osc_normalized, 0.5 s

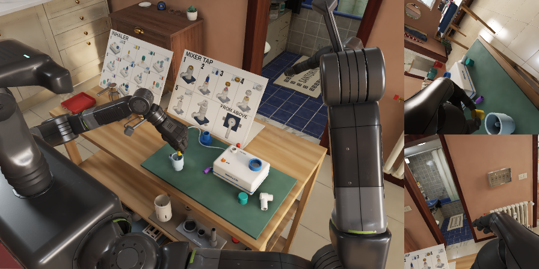R 473 -292 591, 43 70 -58, 89 -42 15, 96, tips 15 -12 123, 21 106 124, 4 106 125, -13 107 122, -28 104 102. L 468 94 122, 29 1 -96, -3 100 0, 3, tips 15 -35 124, 15 -61 125, 7 -44 69, -9 -40 61, -21 -40 55. Base. Camera -96 -452 883, 59 46 -66, 61 -79 -1

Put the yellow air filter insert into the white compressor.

[0.006, -0.006, -0.003, 0.000, 0.000, 0.000, -1.00, 0.000, 0.000, 0.000, 0.000, 0.000, 0.000, 0.000, 0.000, 0.000, 0.000, 0.000, 0.000, 0.000, 0.000, 0.000, 0.540, -0.509, 0.058, -0.002, 0.004, -0.035, 0.99, 0.000, 0.000, 0.000, 0.000, 0.000, 0.000, 0.001, -0.001, -0.024, 0.001, -0.006, -0.017, -0.004, -0.003, -0.014, 0.000, 0.000, 0.000]
